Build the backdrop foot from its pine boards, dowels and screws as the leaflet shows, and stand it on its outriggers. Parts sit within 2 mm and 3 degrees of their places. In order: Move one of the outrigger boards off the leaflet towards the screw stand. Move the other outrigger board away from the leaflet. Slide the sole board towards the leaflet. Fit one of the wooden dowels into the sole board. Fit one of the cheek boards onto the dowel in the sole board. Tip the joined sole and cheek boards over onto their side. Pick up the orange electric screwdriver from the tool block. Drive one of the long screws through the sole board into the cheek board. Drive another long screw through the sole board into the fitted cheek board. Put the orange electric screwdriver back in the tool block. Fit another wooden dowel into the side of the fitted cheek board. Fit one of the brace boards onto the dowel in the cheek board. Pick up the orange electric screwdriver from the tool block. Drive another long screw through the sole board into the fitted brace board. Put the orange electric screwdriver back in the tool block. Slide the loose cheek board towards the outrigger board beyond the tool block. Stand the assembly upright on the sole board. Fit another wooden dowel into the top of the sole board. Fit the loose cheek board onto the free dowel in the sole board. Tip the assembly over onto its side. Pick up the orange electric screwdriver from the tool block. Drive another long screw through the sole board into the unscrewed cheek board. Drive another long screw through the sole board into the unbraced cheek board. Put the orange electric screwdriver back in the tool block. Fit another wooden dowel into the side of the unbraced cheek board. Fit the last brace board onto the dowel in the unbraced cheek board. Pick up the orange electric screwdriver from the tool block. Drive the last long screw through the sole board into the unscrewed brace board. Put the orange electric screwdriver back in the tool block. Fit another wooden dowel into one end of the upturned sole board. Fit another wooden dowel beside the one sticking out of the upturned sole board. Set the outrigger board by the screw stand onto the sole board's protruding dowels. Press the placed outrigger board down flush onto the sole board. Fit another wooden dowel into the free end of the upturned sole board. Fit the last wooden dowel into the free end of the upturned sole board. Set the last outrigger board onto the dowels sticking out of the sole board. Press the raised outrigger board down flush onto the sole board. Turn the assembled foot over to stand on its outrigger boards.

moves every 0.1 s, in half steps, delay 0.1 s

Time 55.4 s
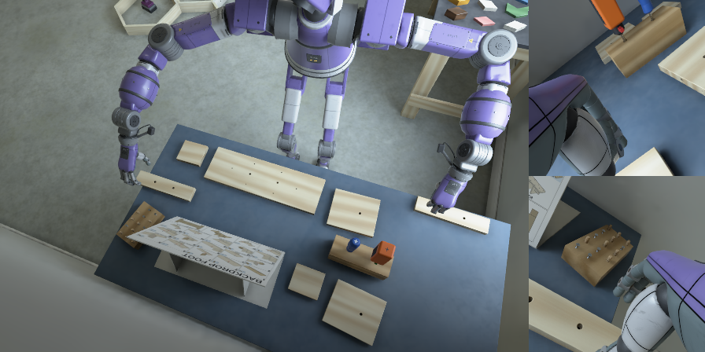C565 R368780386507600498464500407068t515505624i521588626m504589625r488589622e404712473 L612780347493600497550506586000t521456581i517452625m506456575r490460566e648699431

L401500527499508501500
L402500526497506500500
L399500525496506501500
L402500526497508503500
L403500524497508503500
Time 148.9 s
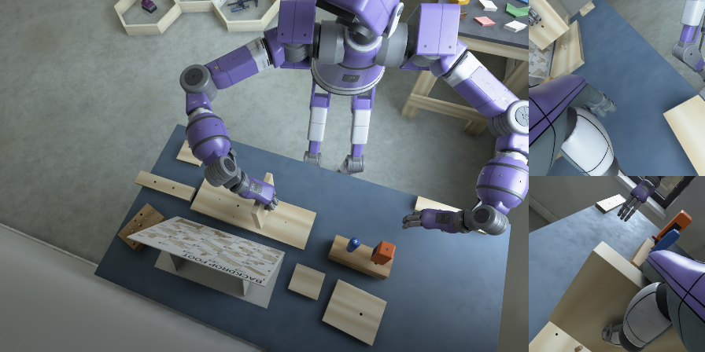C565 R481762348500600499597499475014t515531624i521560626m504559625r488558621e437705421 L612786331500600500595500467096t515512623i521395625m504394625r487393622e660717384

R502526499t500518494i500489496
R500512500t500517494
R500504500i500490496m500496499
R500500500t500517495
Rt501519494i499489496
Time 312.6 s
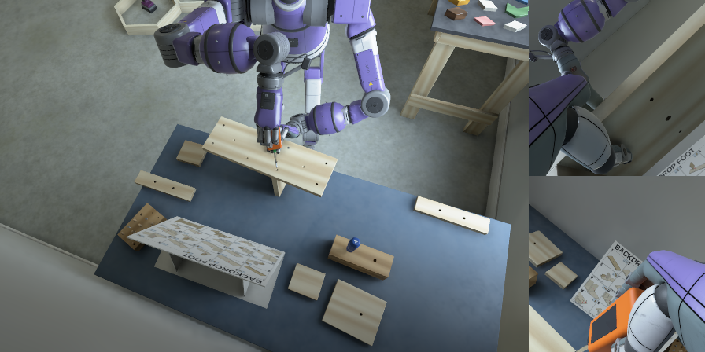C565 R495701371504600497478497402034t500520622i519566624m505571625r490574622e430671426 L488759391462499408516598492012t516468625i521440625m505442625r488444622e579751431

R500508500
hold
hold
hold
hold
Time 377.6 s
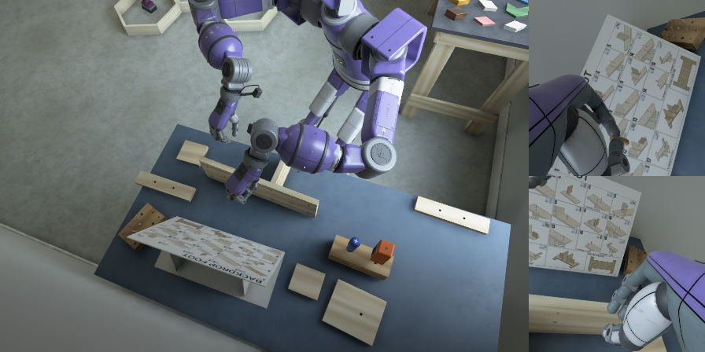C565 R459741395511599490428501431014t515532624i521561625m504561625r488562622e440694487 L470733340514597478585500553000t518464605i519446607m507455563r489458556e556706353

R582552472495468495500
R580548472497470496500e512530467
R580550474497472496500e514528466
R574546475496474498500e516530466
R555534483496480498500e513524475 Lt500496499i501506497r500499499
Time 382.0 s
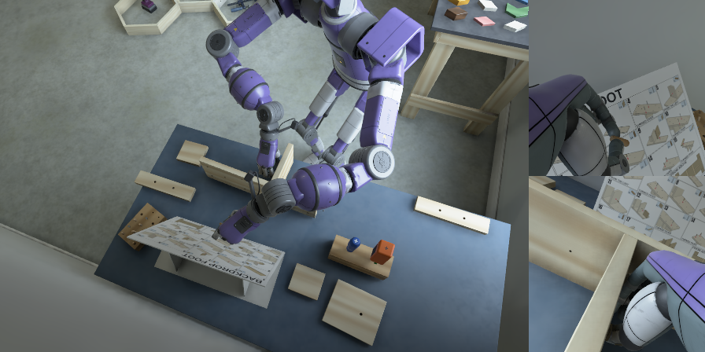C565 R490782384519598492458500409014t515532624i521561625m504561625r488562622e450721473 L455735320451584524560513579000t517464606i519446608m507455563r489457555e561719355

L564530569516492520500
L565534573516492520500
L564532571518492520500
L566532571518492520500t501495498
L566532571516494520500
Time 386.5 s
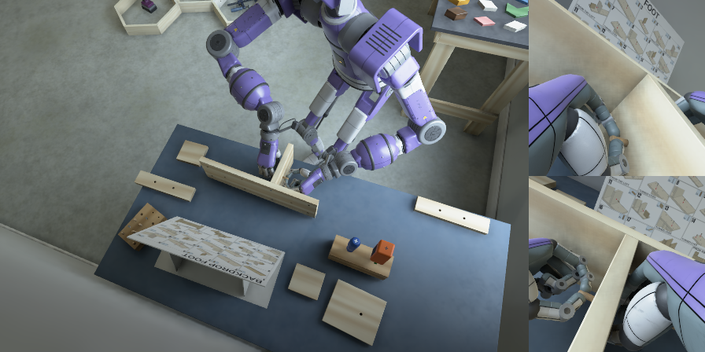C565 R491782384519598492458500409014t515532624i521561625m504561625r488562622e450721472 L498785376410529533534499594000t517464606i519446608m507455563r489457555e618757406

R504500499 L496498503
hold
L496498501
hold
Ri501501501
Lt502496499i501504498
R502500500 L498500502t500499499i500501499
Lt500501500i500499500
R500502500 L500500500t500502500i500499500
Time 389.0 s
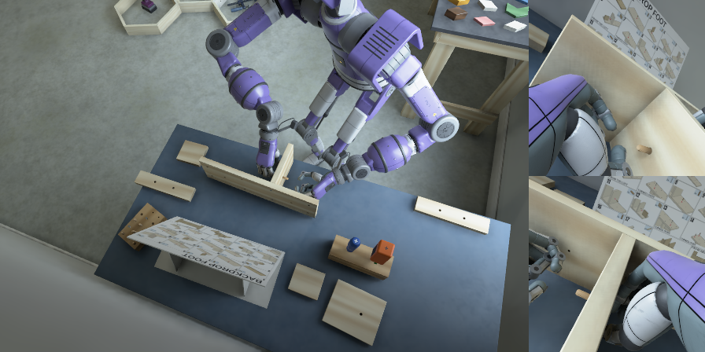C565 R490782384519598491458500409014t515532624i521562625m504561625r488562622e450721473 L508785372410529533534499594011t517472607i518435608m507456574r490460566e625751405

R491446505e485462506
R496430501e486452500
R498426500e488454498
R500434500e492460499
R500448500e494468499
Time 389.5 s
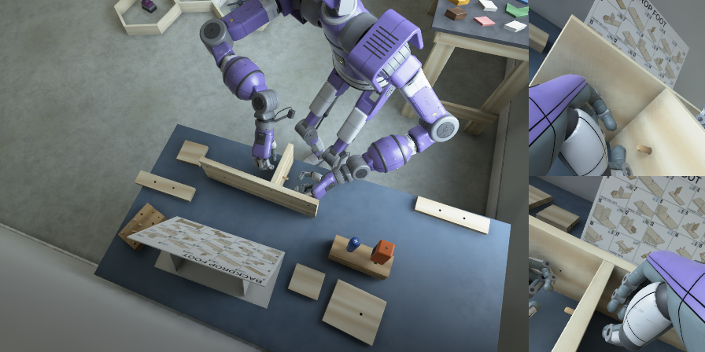C565 R488765385519598491458500409014t515532624i521562625m504561625r488562622e446709474 L508785372410529533534499594011t517472607i518435608m507456574r490460566e625751405

R500470500
R500484500
hold
hold
hold
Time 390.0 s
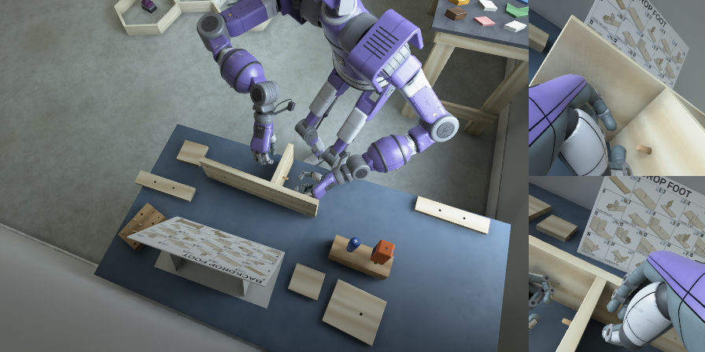C565 R488758385519598491458500409014t515532624i521562625m504561625r488562622e446706474 L508785372410529533534499594011t517472607i518435608m507456574r490460566e625751405

hold
R485496504t500497500i500503501m500504500r500503500
R468492510500498502500t500492500i500509501m500509500r500509500
R443484519501498504500t500487500i500514500m500514500r500513500
R424476527501498504500t500483500i500516500m500516500r500514500
R414474529501498506500t500482500i500517500m500517500r500516500e478468560
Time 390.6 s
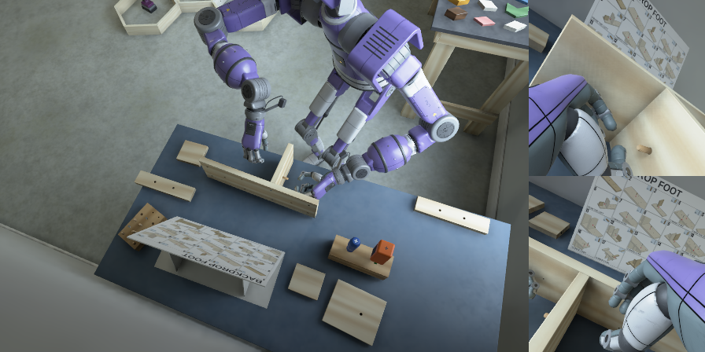C565 R479756388517598492459500409035t515522625i521573626m504572625r488573622e443705479 L508785372410529533534499594011t517472607i518435608m507456574r490460566e625751405

R409476531503498506500t500482500i500517500m500518500r500518500
R409482533503498506500t500482500i500517500m500518500r500519500
R409490533503498506500t500482499i500517499m500518500r500515500
R405496532503498506500t501486498i500513498m500514499r500512500
R405498532503498506500i500508498r500509500
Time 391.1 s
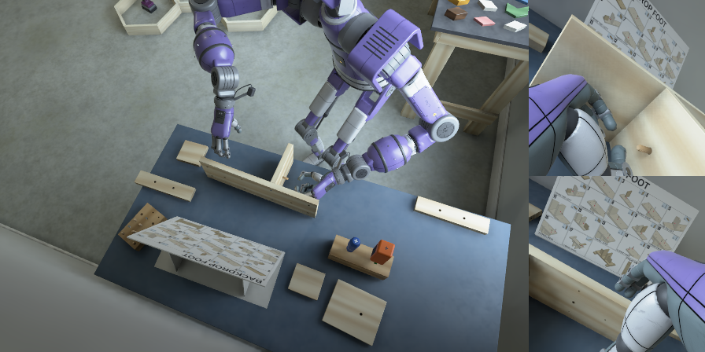C565 R453751398511599495461500408092t515493624i522601625m504601626r487599622e439699495 L508785372410529533534499594011t517472607i518435608m507456574r490460566e625751405

R405500532503498506500m500504500e497490538
R409502531501498506500e498490532
R409510531501498506500t500499500
R416524530503498506500
R428544525503498506500
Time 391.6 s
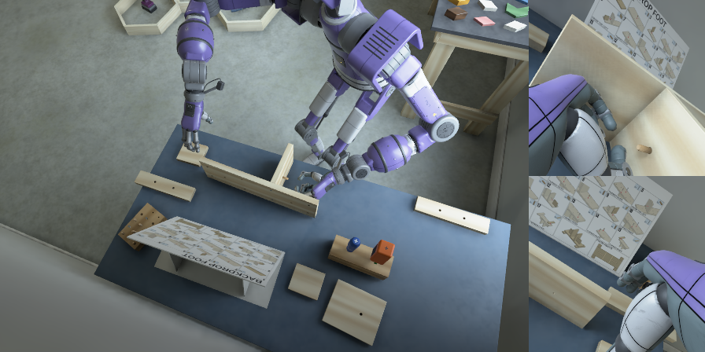C565 R426753407505600498463500407096t515487623i522606624m504607625r487606622e438698505 L508785372410529533534499594011t517472607i518435608m507456574r490460566e625751405

R434566524
R441574521501498504500
R443578519501498504500
R447580518501498504500e505532489
R452578516501500504500
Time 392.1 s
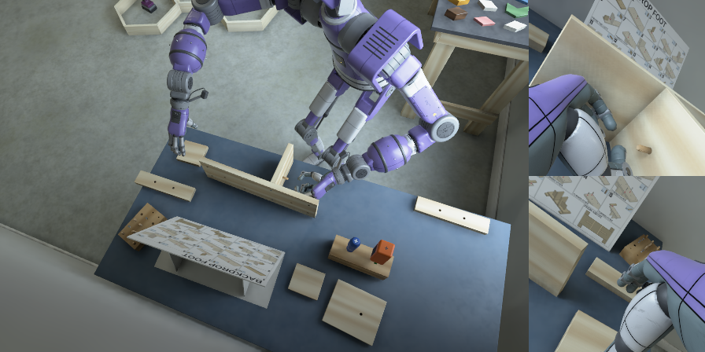C565 R410771413502600499465500406096t515488623i522606624m504607625r487606622e439706505 L508785372410529533534499594011t517472607i518435608m507456574r490460566e625751405

R466570512
R483566508500500502500
R492546503
R498530500
R500512500
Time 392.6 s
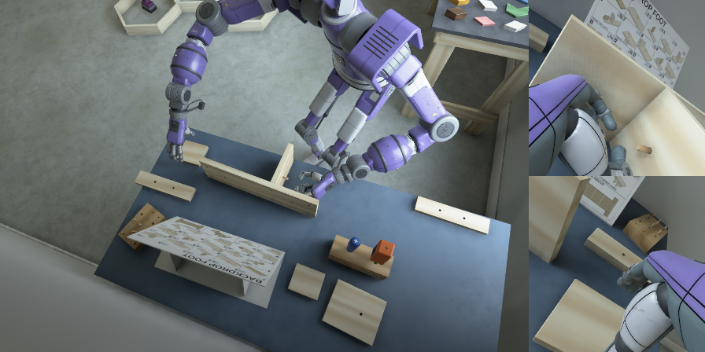C565 R404788415500600500465500406096t515488623i522606624m504607625r487606622e441715501 L508785372410529533534499594011t517472607i518435608m507456574r490460566e625751405

hold
R500500500
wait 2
R502506500
R502512498500498500500
R502520498
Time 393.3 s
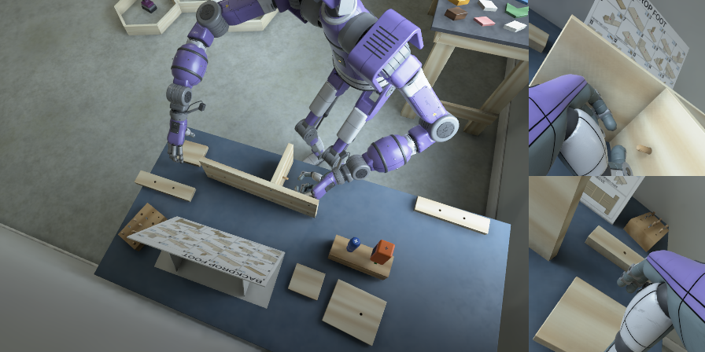C565 R404790415500600500465500406096t515488623i522606624m504607625r487606622e441717501 L508785372410529533534499594011t517472607i518435608m507456574r490460566e625751405

R502524498
R500528500
R500526500
R500518500
R500512500500498500500
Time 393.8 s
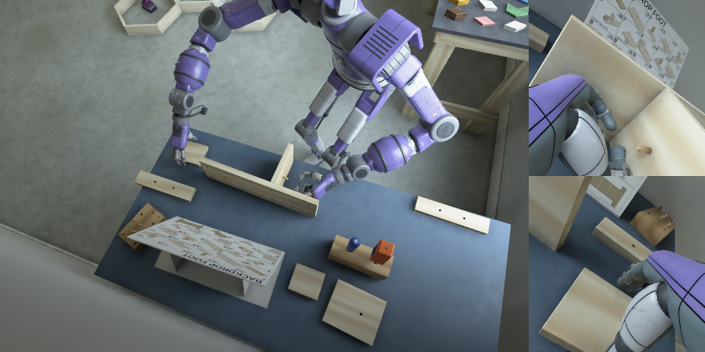C565 R404796415500600500466500406096t515488623i522606624m504607625r487606622e443720499 L508785372410529533534499594011t517472607i518435608m507456574r490460566e625751405

R500506500
R500502500
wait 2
Rt500505502i499490502m500494500r500495500
Rt500511502m500488500r500489500
Rt500511501i500492501m500488500r500489500
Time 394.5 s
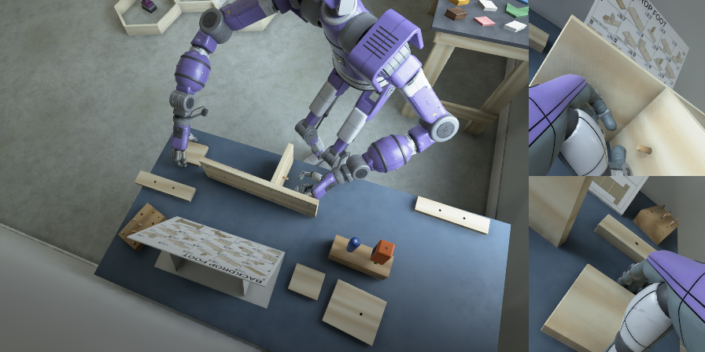C565 R404798415500600500466500406096t515489623i521604624m504606625r487605622e443721498 L508785372410529533534499594011t517472607i518435608m507456574r490460566e625751405

Rt500505500m500495500r500491500
Rm499500500r500501500
Rt499511502i500495501m500498500r500500499
Rt499520503i499491502m500496500r500499500
Rt500522502i499489501m500494500r500497500
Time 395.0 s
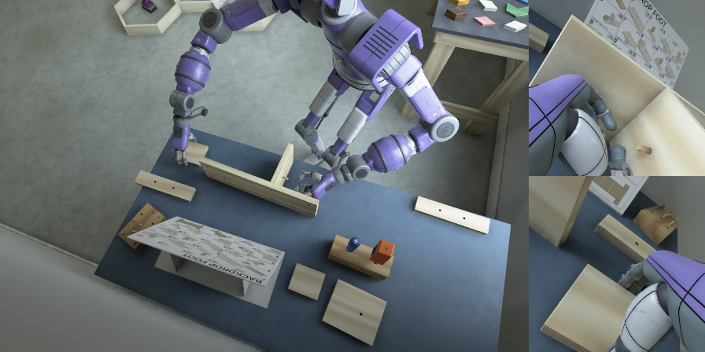C565 R404798415500600500466500406086t515496624i521597625m504597625r487597622e443721498 L508785372410529533534499594011t517472607i518435608m507456574r490460566e625751405

Ri499487501m500493500r500496501
Ri500487501m500492500
hold
hold
R500496500
R500488500
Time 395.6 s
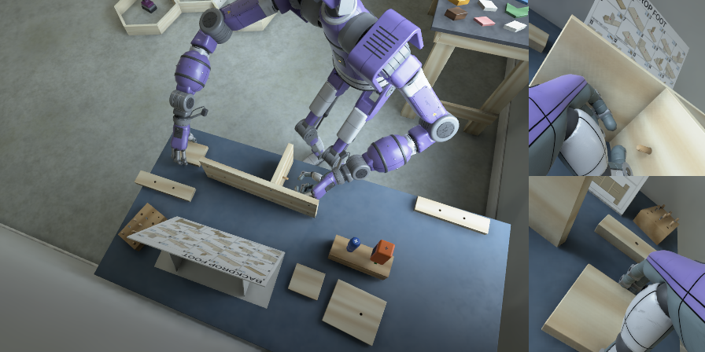C565 R404798415500600500466500406084t515497625i521596625m504597625r487597622e443721499 L508785372410529533534499594011t517472607i518435608m507456574r490460566e625751405

R500474500e491478507
R500462500
R500450500
R500444500
R500454500
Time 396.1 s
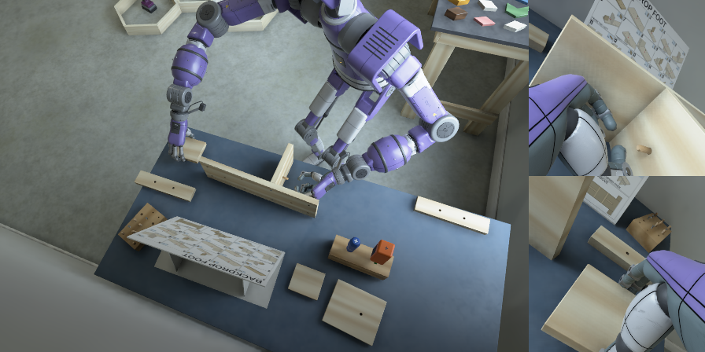C565 R404787415500600500466500406084t516497625i521596625m504597625r487597622e441714502 L508785372410529533534499594011t517472607i518435608m507456574r490460566e625751405

R500472500
R500486500
hold
hold
hold
R504486499500502500500
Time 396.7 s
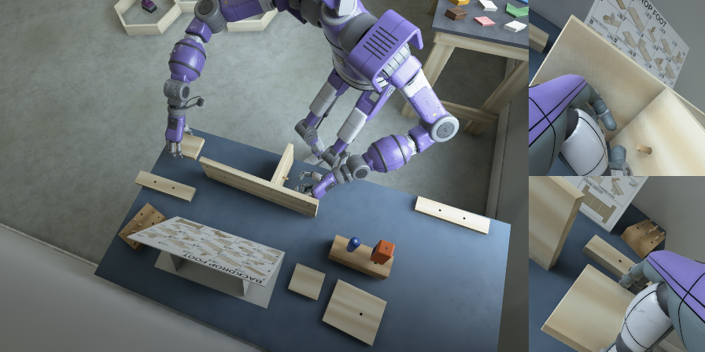C565 R404783415500600500466500406084t516497625i521596625m504597625r487597622e440713503 L508785372410529533534499594011t517472607i518435608m507456574r490460566e625751405

R509466495502504502500
R513438494502508502500
R519416492502510502500e493450511
R521406491502510502500e493446507
R522402489502512502500e496448503
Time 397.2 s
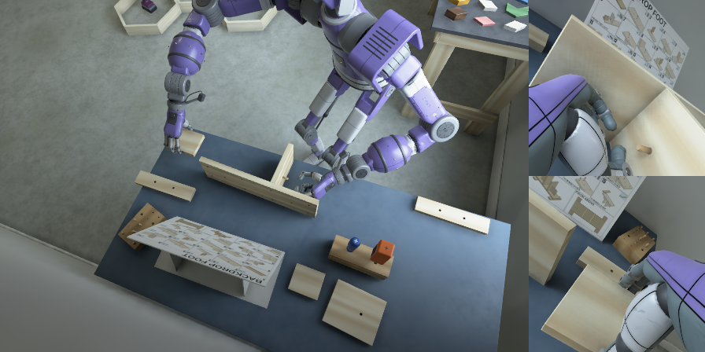C565 R407770414499600501461500408084t516497625i521596625m504596625r487597622e439706505 L508785372410529533534499594011t517472607i518435608m507456574r490460566e625751405

R524404489502512502500e498452502
R524400489502512502500t499521501m501493500r501497500
R524404489504510502500
R524400487504510502500
R526406485503514504500e505450480
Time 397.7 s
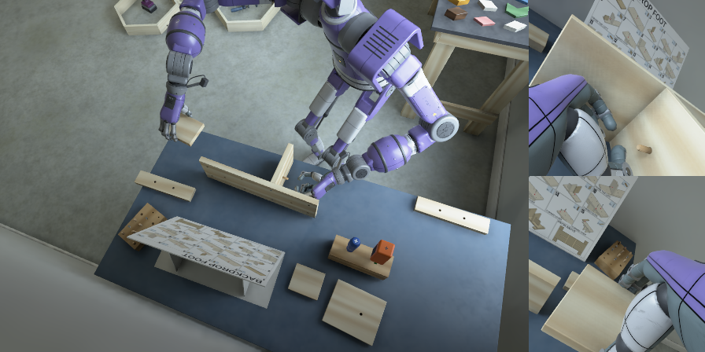C565 R414740410496600503451501413084t515497625i521596625m504597625r488597622e439690504 L508785372410529533534499594011t517472607i518435608m507456574r490460566e625751405

R534420484503518504500e507446477
R554440475505528507500e510452457
R571470465507536509500e515460433
R584490456509542511500
R588506455508546513500
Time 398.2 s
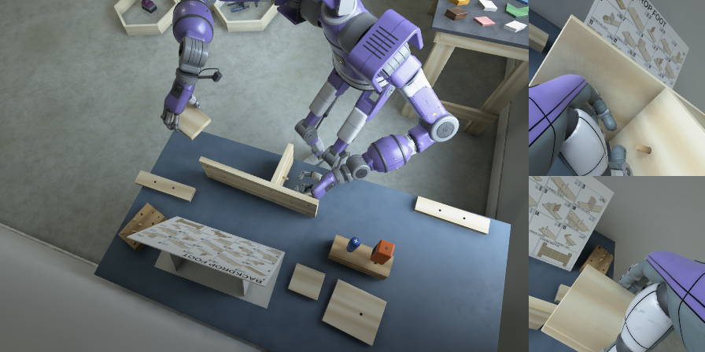C565 R425725405492599508433501426084t515497625i521596625m504597625r488597621e441680495 L508785372410529533534499594011t517472607i518435608m507456574r490460566e625751405

R582524460507544511500
R573534463507538511500
R552530474505528507500
R534522484503518504500
R517512492
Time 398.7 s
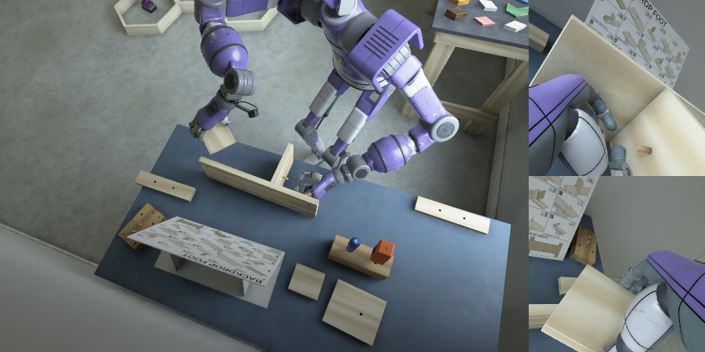C565 R446731395487597520410496457084t515497625i521596625m504597625r488597621e451678467 L508785372410529533534499594011t517472607i518435608m507456574r490460566e625751405

L500500500
hold
hold
R500500500496494499500
R500500502492488499500t501520501i499488501r500496501e487496521
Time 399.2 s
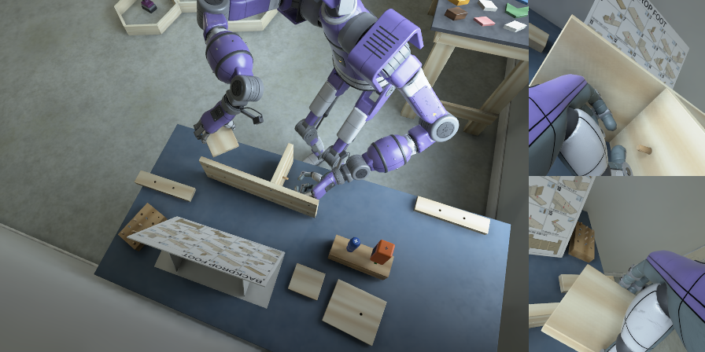C565 R447732394486597520409496458084t515497625i521596625m504597625r488597621e451678466 L508785372410529533534499594011t517472607i518435608m507456574r490460566e625751405

R498500504488478498500
R498500502484468500500
R498502504480462499500
R498502504478460497500
R496500503478460497500e473518571
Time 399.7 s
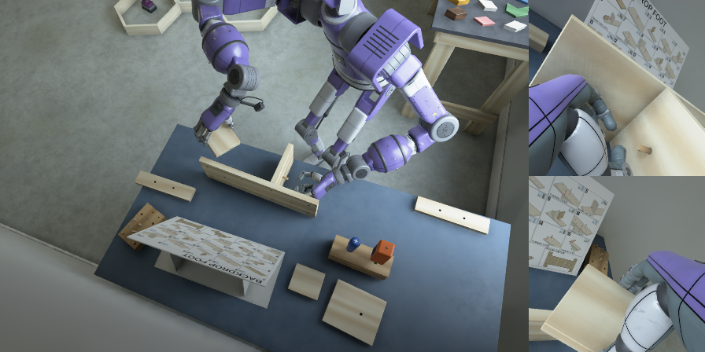C565 R447732394484599502424489436084t516497625i521596625m504596625r488596622e444681481 L508785372410529533534499594011t517472607i518435608m507456574r490460566e625750405

R496500503482464500500
R498502502486474500500
R498500500490484499500
R498500502496492499500t499521501r500498500
hold
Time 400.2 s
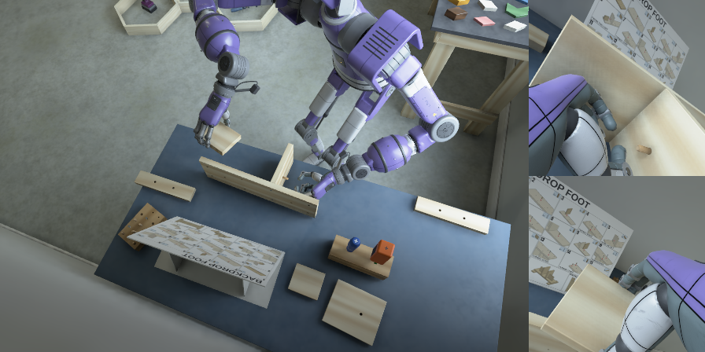C565 R446733394486598485442480421084t516497625i521596625m504596625r488596622e440684491 L508785372410529533534499594011t517472607i518435608m507456574r490460566e625751404

R502500500
hold
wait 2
Lt500501501i499498502
Lt501507509i499490511m499499511r500501505
Lt501521517i500476518m498487534r499499525
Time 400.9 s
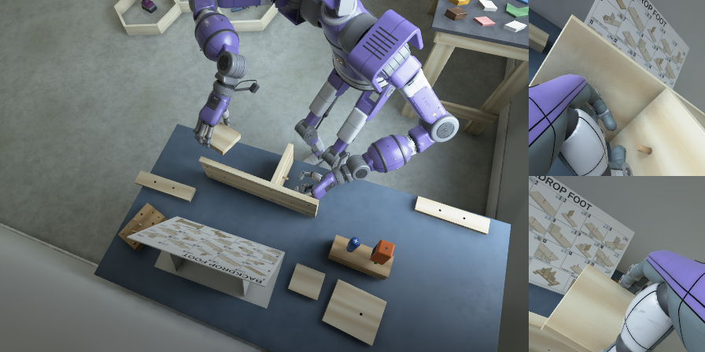C565 R446733394486598485443479421084t516497625i521596625m504596625r488596622e440685492 L508785372410529533534499594011t517472607i518434608m507456574r490460566e625751404

Lt499532515i502468513m498456547r498473550
Lt499532507i504475505m498443537r497445550
Lt498519501m500452516r498437528
Lt498509498i502493499m500472501r500463506
Lm500483497r500481497
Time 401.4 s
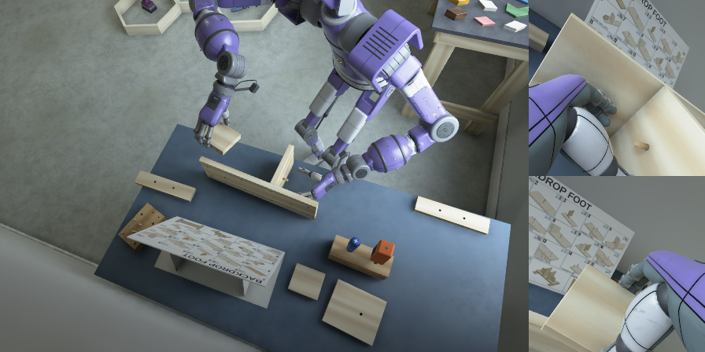C565 R446732394486598485443479421084t516497625i521596625m504596625r488596622e440685492 L508785372410529533534499594095t516510624i520397625m504401627r487404624e625751405

Lm500486497r500493498
Lt500501500
hold
hold
Lm500498499
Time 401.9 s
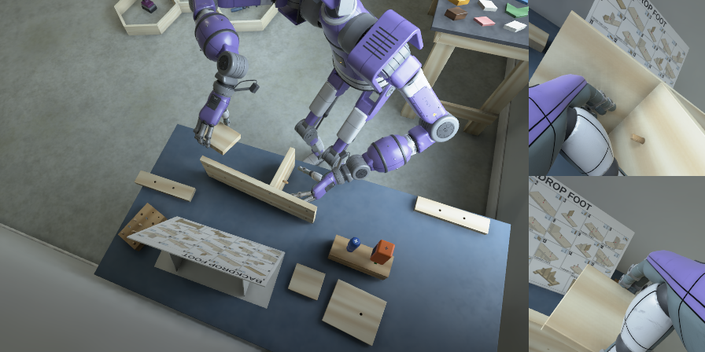C565 R446732394486598485443479421084t516497625i521596625m504596625r488596622e440685492 L508785372410529533534499594096t515513623i521394624m504389624r487394621e625751405

L500492500t500490501i500505501m500509500r500506500
L500478502502500500500t500488501i500511501m500516501r500512500
L499456504506500499500t500488501i500512501m500515501r500512500
L497430508510502497500t500488500i500512500m500514501r500512500
L497412510515502496500t500487500i500512500m500512500r500512500e522450456
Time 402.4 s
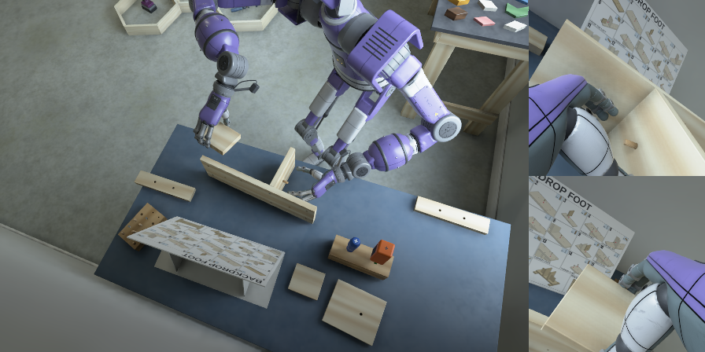C565 R446733394486598485443479421084t516497625i521596625m504596625r488596622e440685492 L508778372410528534534496594079t515500624i521406625m504404625r487406621e628746401

L497406510515500496500t500488500i500511500m500512500r500512500e520446452
L497404510515500496500t500489500i501511500m500512500r500512500e514446453
L497402510517502496500t500496500i501505500m500506500r500505500
L489410509517502496500t500498500i500505500m500505500r500504500
L473422503519502496500t500498500m500502500
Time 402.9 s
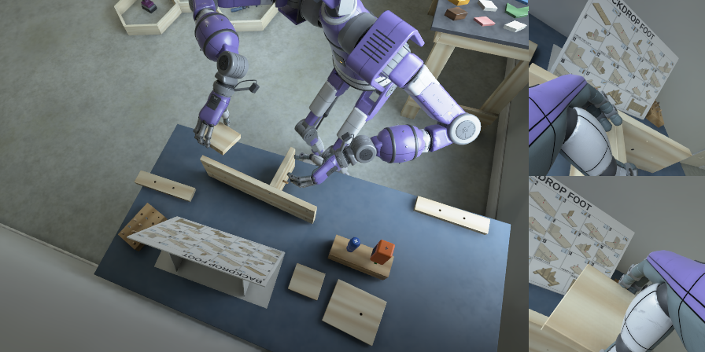C565 R446732394486598484443479421084t516497625i521596625m504596625r488596622e440684492 L507754375412527539535482592049t515484624i521421626m504420625r488421621e632734390

L458442495519502496500t501480496i499513498m500507499e459458422
L445466487519502494500t500499500i500501500m500501500
L438480478521502495500m500501500e434484433
Rt498520501i500488501r500497500 L435484474521502495500e429518455
L431488475521500495500e421550474
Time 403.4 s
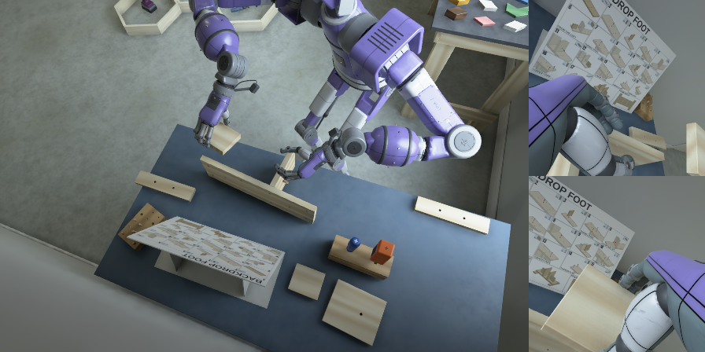C565 R446732394486598485443479421084t516497625i521596625m504596625r487596622e440684492 L493740372414523546535462586041t515481624i521425625m504424625r488423621e616726369

R500500500 L424486476523502495500t500501500i500499500e408564482
L416484475525502493500
L411484474527502493500
Rt501521501r500496501 L407480472527502493500
L409482472527502491500
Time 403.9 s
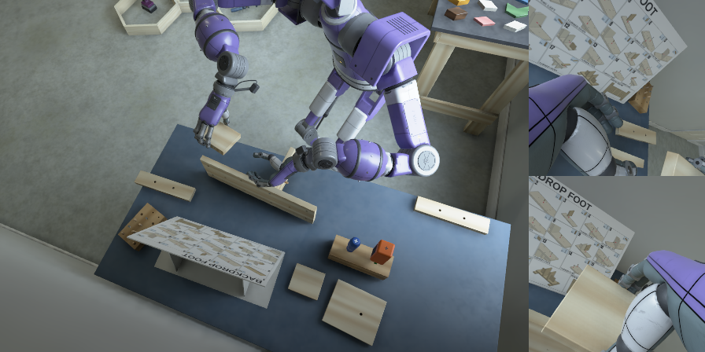C565 R446732394486598485443479421084t514497624i521595625m504596625r487597622e440684492 L473736367416517552534442574044t515483624i521424625m504424625r488423621e593738365

L407482472529502492500
L418484479529502492500
L446490497527500493500
Rr500498500 L482498518529500494500
L523508543529502492500
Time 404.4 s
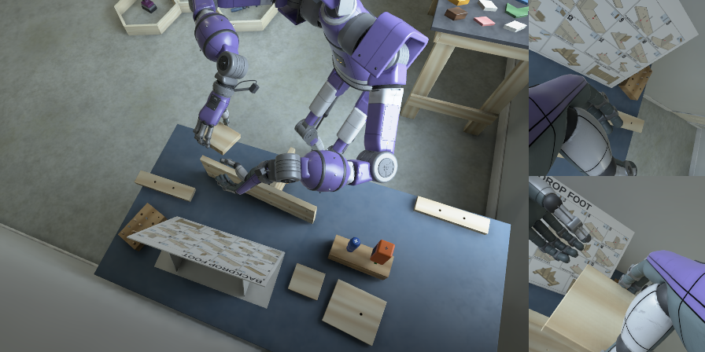C565 R446733394486598485442479421084t515497624i521595625m504596625r487596622e440684492 L451732362419509558530421554044t515483624i521424625m504424625r488423621e566738363

L549514561532502490500
L558516568531502492500
L553514561527502493500
L541512545519502494500e542506505
L525506527512502498500
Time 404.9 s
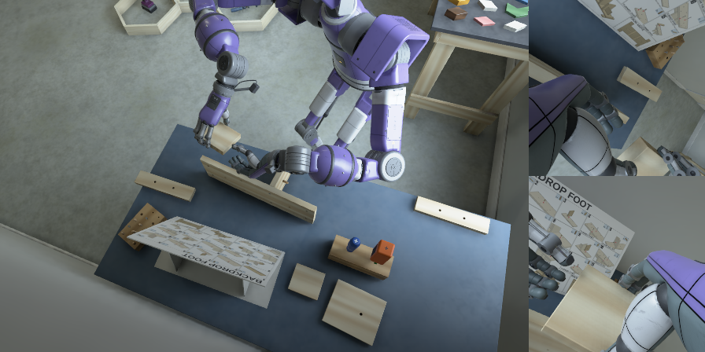C565 R446732394486598485443479421084t515497624i521595625m504596625r487597622e440684492 L463735378420498560523407527044t515483624i521424625m504424625r488423621e577742366

L512504514506502499500
Rt502521501m500494500r500497500
hold
hold
L494498503
